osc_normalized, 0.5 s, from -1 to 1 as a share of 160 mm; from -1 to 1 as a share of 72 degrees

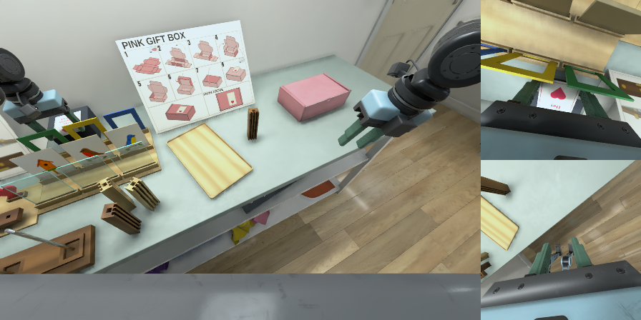R 485 -265 973, 13 21 -97, 3 -98 -21, 40. L 613 553 882, 3 1 -100, -47 88 -1, 76. Base. Head 0 53. Camera 194 0 1286, 60 0 -80, 0 -100 0

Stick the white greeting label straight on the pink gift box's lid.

[0.000, 0.000, 0.000, 0.000, 0.000, 0.000, 0.27, -0.002, -0.001, 0.079, 0.000, 0.000, 0.000, -0.28, 0.000, 0.000, 0.000, 0.000, 0.000]
